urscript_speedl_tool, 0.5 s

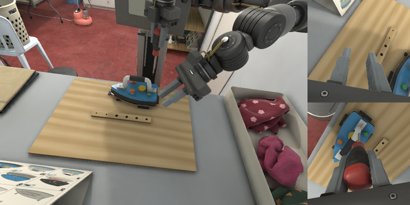R 44 266 524, 0 100 1, 71 1 -71, 29. L 70 328 304, -68 71 -18, -26 0 97, 26. Camera 1367, 8 75 65, 99 -11 0

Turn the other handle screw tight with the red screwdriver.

speedl(in_tool([0.009, 0.012, 0.098, -0.01, -0.01, -0.33]), a=5) # right
rq_move(254) # right
speedl(in_tool([0.000, 0.000, 0.000, 0.00, 0.00, 0.00]), a=5) # left
rq_move(195) # left
